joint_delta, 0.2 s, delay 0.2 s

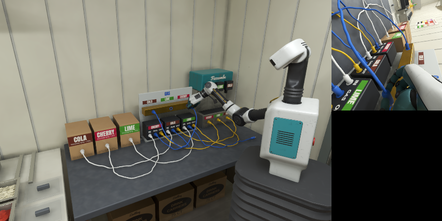R joints 53 30 71 51 -83 -81, 664 -418 208, 52 -25 -82, 43 90 0, 4, tips 18 33 107, 19 59 108, 7 45 63, -10 43 55, -22 42 51. Torso joints 345. Base. Camera -40 924 753, 53 -77 -35, -82 -57 0

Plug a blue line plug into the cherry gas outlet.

R527494451497506471496t500507496i501491495m500500500r500500500l500500500 B500500500
